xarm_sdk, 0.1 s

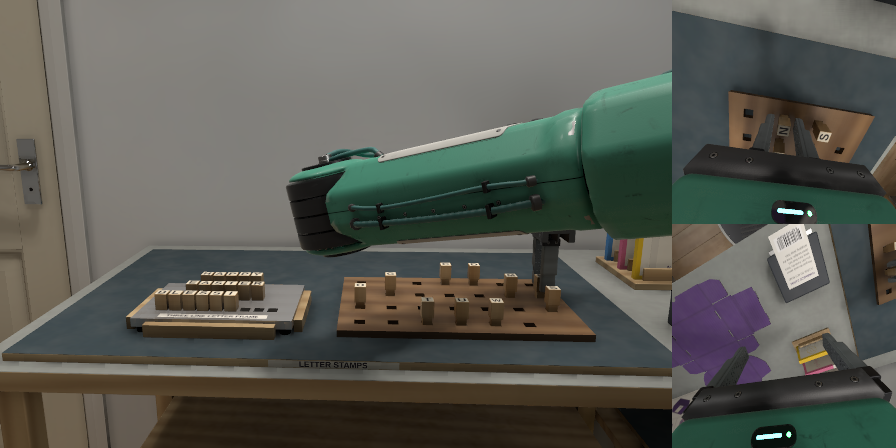R 574 64 246, 0 0 -100, 0 100 0, 110. L 513 364 49, 0 -1 -100, -97 -24 0, 29. Base. Camera -357 418 320, 93 30 -22, 30 -95 -1
right.set_servo_cartesian([574.3, 64.1, 246.2, -179.9, -0.1, 180.0])
right.set_gripper_position(850)
left.set_servo_cartesian([512.6, 363.7, 48.8, 179.9, -0.8, -75.9])
left.set_gripper_position(223)
base.move(0.0, 0.0, 0.0)

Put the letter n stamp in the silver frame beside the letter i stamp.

right.set_servo_cartesian([574.4, 64.1, 246.1, -179.8, -0.1, 180.0])
left.set_servo_cartesian([511.6, 363.6, 49.5, 180.0, -0.7, -76.0])
left.set_gripper_position(0)
